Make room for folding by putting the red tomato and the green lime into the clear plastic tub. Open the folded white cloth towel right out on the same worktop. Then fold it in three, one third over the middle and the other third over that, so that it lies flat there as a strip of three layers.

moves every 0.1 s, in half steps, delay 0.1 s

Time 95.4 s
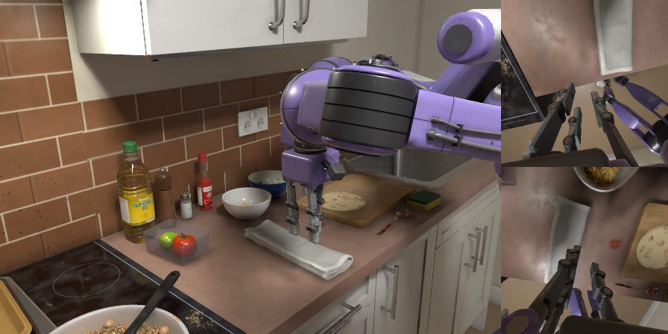C518 R532599525500600500574500568026e594537582 L528599461500600501574500567027e533524378

R500500500 L500500500
hold
hold
hold
hold
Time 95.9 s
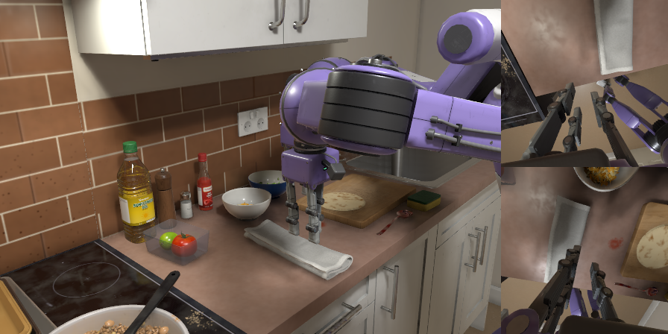C518 R532599525500600500574500568026e594537582 L528599461500600500574500567027e533524378

hold
hold
hold
hold
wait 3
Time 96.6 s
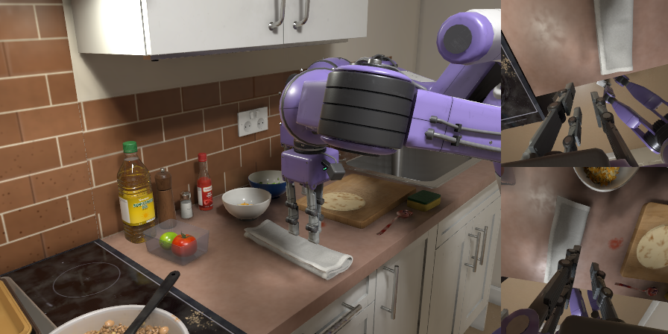C518 R532599525500600500574500568026e594537582 L528600461500600500574500567027e533524378

hold
hold
hold
hold
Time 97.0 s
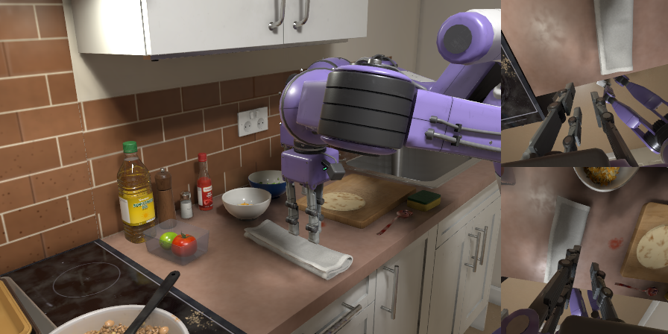C518 R532599525500600500574500568026e594537582 L528600461500600500574500567027e533524378

done
